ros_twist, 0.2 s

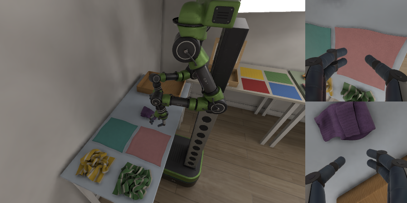R 313 -9 917, 26 -10 -96, 90 -32 28, 42, tips 0 -30 146, 12 29 147, -12 29 147. L 211 246 943, 32 1 -95, -95 1 -32, 35, tips 0 26 146, 12 -26 146, -12 -25 147. Base. Camera -19 896 1760, 27 -70 -66, -93 -36 0

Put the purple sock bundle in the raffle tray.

right_twist: {linear: {x: 0.041, y: 0.023, z: -0.009}, angular: {x: 0.02, y: 0.10, z: 0.09}}
right_gripper: {position: 0.042}
right_thumb: {thumb_x: 0.000, thumb_y: 0.000, thumb_z: 0.000}
right_index: {index_x: 0.000, index_y: 0.000, index_z: 0.000}
right_middle: {middle_x: 0.000, middle_y: 0.000, middle_z: 0.000}
left_twist: {linear: {x: 0.000, y: 0.000, z: 0.000}, angular: {x: 0.00, y: 0.00, z: 0.00}}
left_gripper: {position: 0.035}
left_thumb: {thumb_x: 0.000, thumb_y: 0.000, thumb_z: 0.000}
left_index: {index_x: 0.000, index_y: 0.000, index_z: 0.000}
left_middle: {middle_x: 0.000, middle_y: 0.000, middle_z: 0.000}
cmd_vel: {linear: {x: 0.000, y: 0.000}, angular: {z: 0.00}}
